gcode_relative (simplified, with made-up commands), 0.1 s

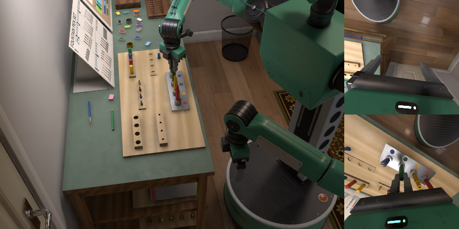R 380 -422 131, -1 -1 -100, -26 97 -1, 11. L 531 179 244, 0 0 -100, 42 91 0, 110. Base. Camera 1037 690 1230, -34 -59 -73, -85 53 -4

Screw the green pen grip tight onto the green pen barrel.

T1 G91 G1 X0.6 Y-0.6 Z-0.1 A0.2 B0.0 C-12.7 S0.5
